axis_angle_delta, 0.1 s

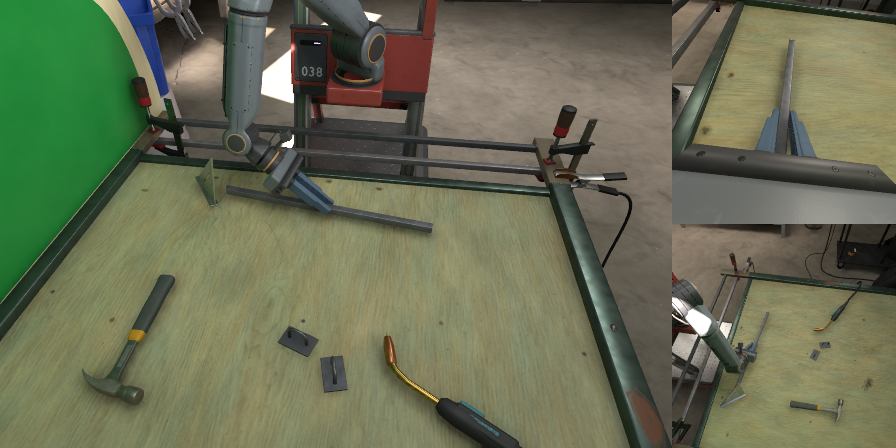R 557 -33 26, 11 78 -62, 99 -14 0, 19. Camera 1440 112 793, -73 -10 -68, -14 99 0

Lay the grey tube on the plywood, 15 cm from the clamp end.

position: 0.0 0.0 -0.7; rotation: -0.02 -0.68 -0.73 0.1; gripper: 0.0
